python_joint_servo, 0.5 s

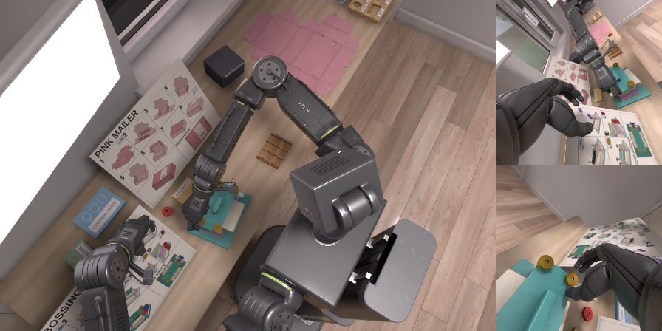R joints 100 21 -112 115 93 -29 -4, 365 83 126, 0 6 -100, -8 100 6, 35, tips 13 15 105, 20 63 106, 5 63 105, -8 34 56, -18 33 50. L joints 135 74 -112 120 125 -68 -23, 401 222 323, 0 0 -100, -38 92 0, 40, tips 12 -13 104, 20 -66 105, 6 -66 105, -8 -34 55, -18 -33 50. Torso joints 681. Base. Camera 123 236 1178, 19 -34 -92, -85 -53 2
right.servo_j([1.745, 0.374, -1.961, 2.015, 1.626, -0.506, -0.073])
right.gripper.move(0.035)
right.move_thumb(0.013, 0.015, 0.105)
right.move_index(0.020, 0.063, 0.106)
right.move_middle(0.005, 0.063, 0.105)
right.move_ring(-0.008, 0.034, 0.056)
right.move_little(-0.018, 0.033, 0.050)
left.servo_j([2.348, 1.296, -1.960, 2.095, 2.174, -1.180, -0.407])
left.gripper.move(0.040)
left.move_thumb(0.012, -0.013, 0.104)
left.move_index(0.020, -0.066, 0.105)
left.move_middle(0.006, -0.066, 0.105)
left.move_ring(-0.008, -0.034, 0.055)
left.move_little(-0.018, -0.033, 0.050)
torso.move(0.681)
base.move(0.000, 0.000, 0.000)

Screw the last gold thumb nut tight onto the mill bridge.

right.servo_j([1.560, 0.339, -1.743, 1.801, 2.043, -0.879, -0.874])
right.move_thumb(0.013, 0.016, 0.105)
right.move_index(0.020, 0.063, 0.105)
right.move_ring(-0.008, 0.034, 0.055)
right.move_little(-0.017, 0.033, 0.050)
left.servo_j([2.349, 1.297, -1.960, 2.095, 2.174, -1.181, -0.408])
left.move_thumb(0.013, -0.012, 0.104)
